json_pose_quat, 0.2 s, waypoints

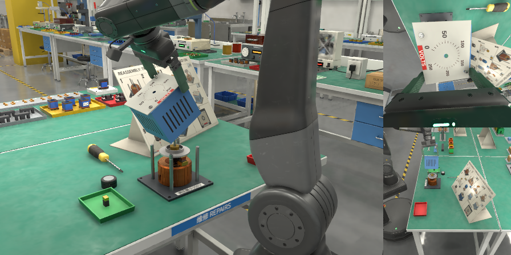R 374 -287 290, -18 -52 -84, 85 -51 14, 108. Base. Camera 86 553 469, 25 -91 -32, -96 -26 1
{"arm": {"position": [0.374, -0.287, 0.290], "rotation": [0.195, 0.843, 0.455, -0.210], "gripper": 0.108}, "base": [0.000, 0.000, 0.000]}

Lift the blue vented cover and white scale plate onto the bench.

{"arm": {"position": [0.368, -0.314, 0.291], "gripper": 0.101}}
